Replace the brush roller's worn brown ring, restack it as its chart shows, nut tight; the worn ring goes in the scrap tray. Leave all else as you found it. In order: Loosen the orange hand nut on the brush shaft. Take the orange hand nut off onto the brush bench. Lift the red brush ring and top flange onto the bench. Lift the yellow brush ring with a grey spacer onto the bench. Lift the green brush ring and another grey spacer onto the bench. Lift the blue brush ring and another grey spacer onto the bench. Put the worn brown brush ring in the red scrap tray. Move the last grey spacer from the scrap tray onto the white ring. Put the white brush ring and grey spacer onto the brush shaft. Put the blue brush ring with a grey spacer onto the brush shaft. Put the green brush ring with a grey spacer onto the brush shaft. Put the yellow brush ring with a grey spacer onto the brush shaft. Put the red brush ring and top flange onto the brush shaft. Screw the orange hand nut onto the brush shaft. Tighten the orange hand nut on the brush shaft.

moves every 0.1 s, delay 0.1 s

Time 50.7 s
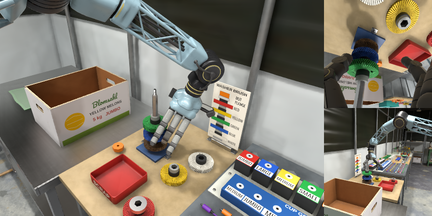C531 R504624428460591513464498407113t500429676i530623659m500565678r470624658e438501385

R473499531507511514500t500501500r500501499
R476509521505507509500t500504500m500497500
R482515513503504504500t500507500m500494500
R488516508t500510500m500490500
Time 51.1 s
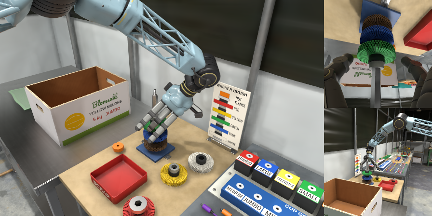C531 R494624440448582526452498412109t500432676i530624658m500564678r470625657e440503384

R492513504t500510500m500489500
R495507502t500508500m500491500
R498503501t500495500m500500499
Rt500503501i500499501m500489500r500497503
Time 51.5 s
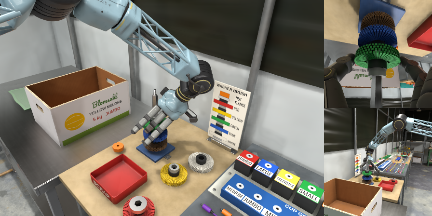C531 R491628442448581527451498413093t500439676i530624658m500556678r470625657e440505385

Rt500511500i500495504m500477498r500493506
Rt500519500i500491507m500469496r500493506
R500493500i500492507r500492506
R500482500t500522498i500492506m500466494r500492506
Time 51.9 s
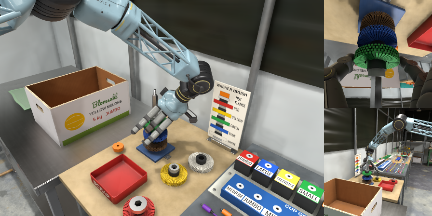C531 R491629442448581527451498413090t500439676i530618663m500553678r470619662e440506385

R500465500i500492506r500492506e492479499
R500449500i500492505r500492505e489470497
R499439500i500492505r500492505e489464494
R500435500i500493504r500492505e489462491
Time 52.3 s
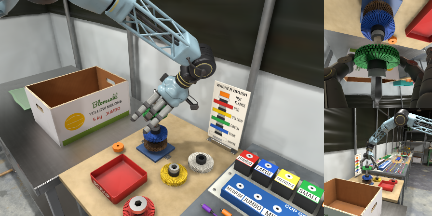C531 R491608442449581528451499413090t500440676i530607670m500553678r470608670e435492384

R500439500i500493504r500492505e490467491
R500447500500499501500e491474492
R499462497500493501500i500495502r500496502
R499478491500485501500
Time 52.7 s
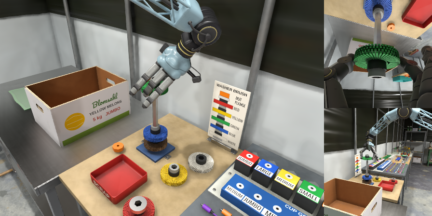C531 R491587442448581527452499412090t500440676i530601674m500553678r470601674e431482381

R496490478500475501500i500496501r500498500
R492494461500467501500i500496502r500498501
R489497449500463500500r500497501
R489502444499461500500r500496501
